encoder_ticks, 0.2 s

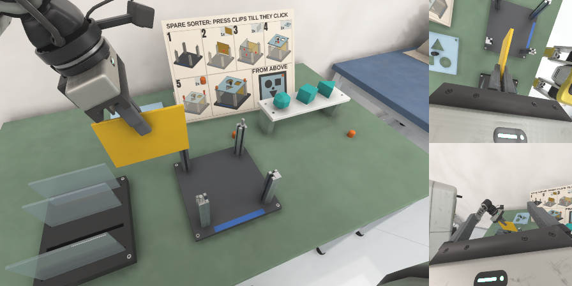R joints 42 72 54 139 -60 82 49, 211 -233 523, 77 64 -7, 61 -75 -25, 110. L joints 80 28 -61 112 -89 99 -2, 385 36 232, 3 -29 -96, -99 -11 0, 4. Torso joints 390. Base. Head -14 48. Camera 117 -19 461, 65 -16 -74, -24 -97 0
2528,2871,2659,3630,1370,2978,2604,110,2960,2372,1356,3317,1040,3175,2020,4,390,0,0,2048,1888,2594

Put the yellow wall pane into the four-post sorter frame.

2528,2870,2659,3629,1371,2978,2604,110,2987,2271,1323,3209,1005,3157,2013,0,389,0,0,2048,1888,2594
